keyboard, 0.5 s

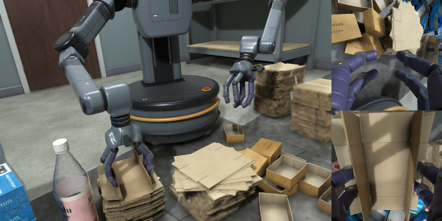R -164 467 690, 0 100 0, 93 0 36, 91, tips 22 -55 176, 22 55 176, -22 55 176, -22 -55 176. L 262 353 967, -35 77 -53, -70 -59 -40, 35, tips 22 27 175, 22 -27 176, -22 -27 176, -22 27 176. Camera 636, -3 35 94, 100 9 0

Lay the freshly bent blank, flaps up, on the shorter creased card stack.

R> z48 thumb 1 -26 0 index 0 28 -1 middle 0 31 -1 ring 0 -29 0
